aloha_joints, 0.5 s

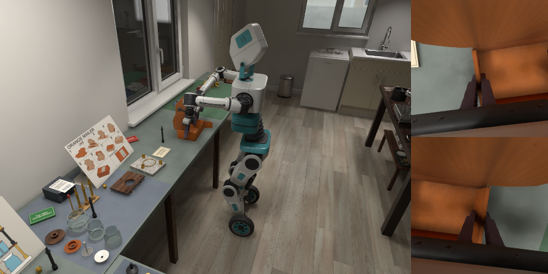R joints 89 31 -109 103 -103 69 -102, 461 -116 38, 14 0 -99, -3 -100 0, 22. L joints 99 21 -122 100 -95 58 -102, 467 92 35, 15 0 -99, -3 -100 -1, 9. Torso joints 356. Base. Camera -145 1741 1064, 23 -83 -51, -96 -27 1
[1.736, 0.369, -2.138, 1.742, -1.661, 1.019, -1.776, 0.07, 1.559, 0.536, -1.901, 1.800, -1.803, 1.209, -1.784, 0.17, 0.356, 0.000, 0.000, 0.000]

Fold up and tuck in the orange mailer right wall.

[1.712, 0.366, -2.147, 1.733, -1.665, 1.000, -1.789, 0.03, 1.543, 0.637, -1.882, 1.837, -1.795, 1.130, -1.845, 0.07, 0.354, 0.000, 0.000, 0.000]
